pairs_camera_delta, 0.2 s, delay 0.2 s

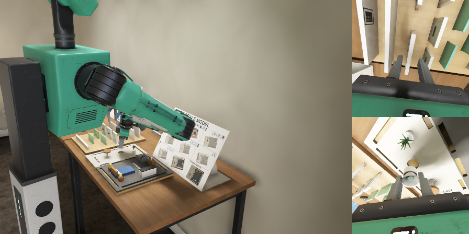R -302 144 1601, -31 79 52, 8 57 -82, 36. L -406 15 1864, -3 94 33, -81 17 -56, 34. Base. Camera 757, 3 -94 -33

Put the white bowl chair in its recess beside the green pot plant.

R: position x=+0 y=+20 z=+6 rotation rx=-0.4 ry=-0.1 rz=+0.3 grip=-36 | L: position x=+0 y=+0 z=+0 | base forward=+0 left=+0 turn_left=+0.0
